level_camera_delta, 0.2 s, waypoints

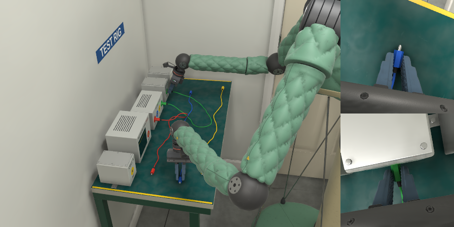R -56 1039 1722, -40 91 8, 20 1 98, 14. L -13 1081 1062, -4 91 -41, -99 0 10, 14. Base. Camera 1878, -3 57 82, 100 5 0

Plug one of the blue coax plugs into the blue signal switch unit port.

R502500501500500500514 L499485501500505500486 B500500500
